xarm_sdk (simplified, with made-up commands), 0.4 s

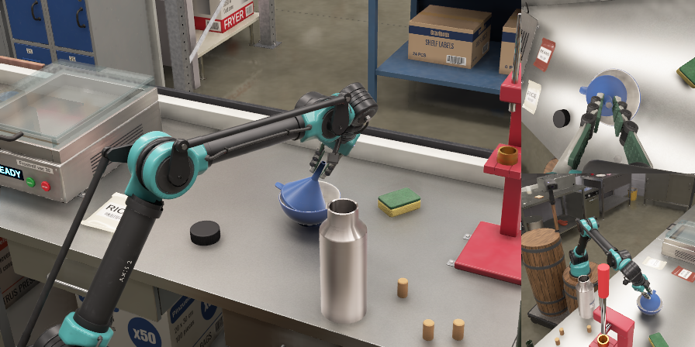R 885 -392 158, 31 42 -86, -7 -89 -46, 17. Camera -926 -851 1204, 82 28 -49, 29 -95 -6
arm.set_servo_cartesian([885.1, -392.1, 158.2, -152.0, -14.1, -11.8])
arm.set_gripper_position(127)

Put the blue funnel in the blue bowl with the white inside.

arm.set_servo_cartesian([884.7, -392.8, 147.0, -152.0, -14.1, -11.7])
arm.set_gripper_position(325)
